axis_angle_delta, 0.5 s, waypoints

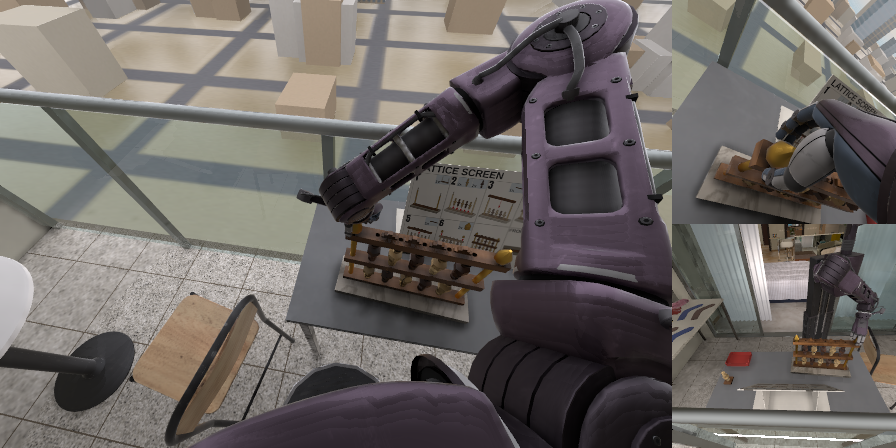R 416 -138 279, -6 7 -100, 73 -68 -9, 36, tips 13 15 104, 20 64 105, 6 64 105, -8 34 55, -18 33 50. Base. Head -15 54. Camera 122 -20 723, 56 -15 -81, -25 -97 0

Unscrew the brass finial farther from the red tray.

position: 0.0 -0.2 0.2; rotation: -0.10 0.01 -0.99 6.6; gripper: 3.6; thumb: 0.0 -0.1 0.0; index: 0.0 0.0 0.0; middle: 0.0 0.1 0.0; ring: 0.0 0.0 0.0; little: 0.0 0.0 -0.1
base: 0.0 0.0 0.0
